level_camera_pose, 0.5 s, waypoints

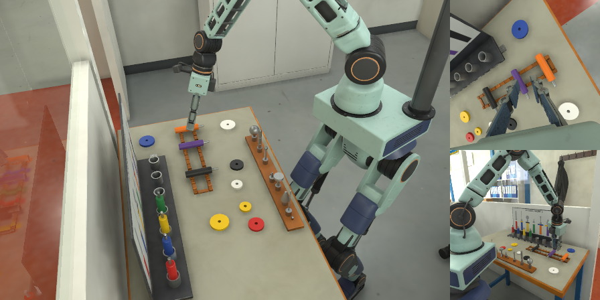R -149 854 1096, -26 95 -19, 2 21 98, 31. Base. Camera 946, -3 67 74, 100 4 0
R463714524474595481502521598031 B500500500

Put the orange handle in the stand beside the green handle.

R466720540459591491477499597031
